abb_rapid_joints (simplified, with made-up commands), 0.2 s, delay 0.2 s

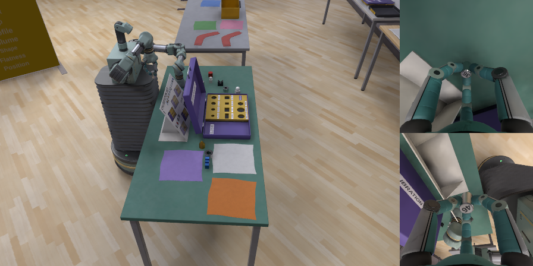R joints 152 59 -104 117 -99 139 58, 301 -301 340, 5 0 -100, -65 76 -3, 20, tips 0 -18 146, 16 10 147, -15 9 146. L joints 89 -2 -89 89 -127 110 139, 436 -106 35, 0 0 -100, 11 99 0, 14, tips 0 16 146, 13 -7 147, -13 -7 147. Torso joints 253. Base. Camera 764 -2053 1354, -8 75 -66, 100 7 -4
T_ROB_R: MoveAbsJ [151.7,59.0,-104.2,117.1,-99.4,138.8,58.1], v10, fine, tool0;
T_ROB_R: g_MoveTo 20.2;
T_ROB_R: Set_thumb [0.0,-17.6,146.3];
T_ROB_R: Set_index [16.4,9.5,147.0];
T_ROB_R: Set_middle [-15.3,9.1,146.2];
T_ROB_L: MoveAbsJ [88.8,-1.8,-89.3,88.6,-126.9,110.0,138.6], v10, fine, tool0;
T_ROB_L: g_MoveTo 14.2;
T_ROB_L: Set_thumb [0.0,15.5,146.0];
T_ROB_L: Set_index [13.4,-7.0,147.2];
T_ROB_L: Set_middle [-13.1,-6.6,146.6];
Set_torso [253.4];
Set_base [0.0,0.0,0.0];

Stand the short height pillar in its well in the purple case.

T_ROB_R: MoveAbsJ [151.7,58.9,-104.2,117.1,-99.3,138.8,58.1], v10, fine, tool0;
T_ROB_R: g_MoveTo 5.3;
T_ROB_R: Set_thumb [1.0,-4.8,140.3];
T_ROB_R: Set_index [-1.6,-3.5,136.1];
T_ROB_R: Set_middle [-1.4,3.0,139.2];
T_ROB_L: MoveAbsJ [95.1,2.2,-86.3,93.8,-122.7,114.3,136.3], v200, fine, tool0;
T_ROB_L: g_MoveTo 0.0;
T_ROB_L: Set_thumb [0.0,3.8,139.9];
T_ROB_L: Set_index [-5.6,2.2,136.8];
T_ROB_L: Set_middle [4.9,1.4,136.6];
Set_base [0.1,0.0,0.0];
